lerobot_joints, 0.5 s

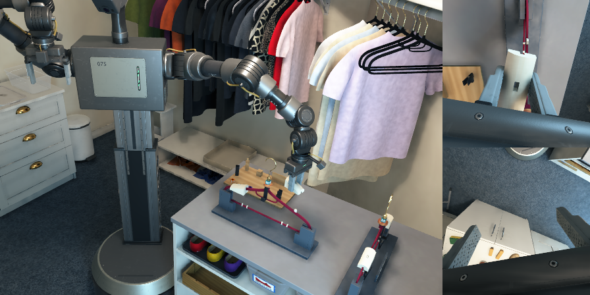R joints 143 32 -89 128 -83 53 -171, 336 -191 610, 0 0 -100, 0 100 0, 110. L joints 109 35 134 70 40 32 16, 443 695 252, 0 -1 -100, 63 -77 0, 35. Torso joints 902. Base. Camera 1628 329 1111, -86 6 -51, 4 100 4
{"right_j1.pos": 142.9, "right_j2.pos": 32.2, "right_j3.pos": -88.9, "right_j4.pos": 127.8, "right_j5.pos": -83.3, "right_j6.pos": 53.1, "right_j7.pos": -170.5, "right_grip.pos": 100, "left_j1.pos": 108.8, "left_j2.pos": 35.2, "left_j3.pos": 134.1, "left_j4.pos": 70.0, "left_j5.pos": 40.5, "left_j6.pos": 31.6, "left_j7.pos": 15.9, "left_grip.pos": 32, "t1.pos": 901.7, "forward.pos": 0.0, "left.pos": 0.0, "turn_left.pos": 0.0}

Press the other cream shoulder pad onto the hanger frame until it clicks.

{"right_j1.pos": 142.7, "right_j2.pos": 32.5, "right_j3.pos": -88.8, "right_j4.pos": 128.1, "right_j5.pos": -83.2, "right_j6.pos": 53.0, "right_j7.pos": -170.3, "right_grip.pos": 100, "left_j1.pos": 101.0, "left_j2.pos": 32.2, "left_j3.pos": 134.3, "left_j4.pos": 68.3, "left_j5.pos": 44.3, "left_j6.pos": 25.5, "left_j7.pos": 35.2, "left_grip.pos": 0, "t1.pos": 903.0, "forward.pos": 0.1, "left.pos": 0.0, "turn_left.pos": 0.0}
